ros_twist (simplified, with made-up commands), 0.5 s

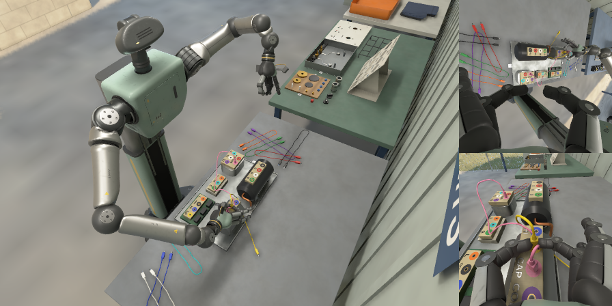R 514 -92 128, -7 92 -39, 100 9 2, 6, tips 0 -14 128, 23 81 144, 0 10 131, -23 81 144. L 425 329 414, 23 -52 -83, -7 -85 52, 22, tips 0 21 129, 23 -103 129, 0 -19 130, -23 -100 132. Base. Camera 905 -640 1247, -38 54 -75, 84 55 -4

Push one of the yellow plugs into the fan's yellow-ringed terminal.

right_twist: {linear: {x: 0.000, y: 0.001, z: 0.001}, angular: {x: 0.00, y: 0.00, z: 0.00}}
right_gripper: {position: 0.022}
right_thumb: {thumb_x: 0.000, thumb_y: -0.034, thumb_z: 0.016}
right_index: {index_x: 0.000, index_y: 0.027, index_z: -0.020}
right_middle: {middle_x: 0.000, middle_y: 0.055, middle_z: 0.027}
right_ring: {ring_x: 0.000, ring_y: 0.028, ring_z: -0.020}
left_twist: {linear: {x: -0.001, y: 0.000, z: 0.000}, angular: {x: 0.00, y: 0.00, z: 0.00}}
left_gripper: {position: 0.022}
left_thumb: {thumb_x: 0.000, thumb_y: 0.000, thumb_z: 0.000}
left_index: {index_x: 0.000, index_y: 0.000, index_z: 0.000}
left_middle: {middle_x: 0.000, middle_y: 0.000, middle_z: 0.000}
left_ring: {ring_x: 0.000, ring_y: 0.000, ring_z: 0.000}
cmd_vel: {linear: {x: 0.000, y: 0.000}, angular: {z: 0.000}}
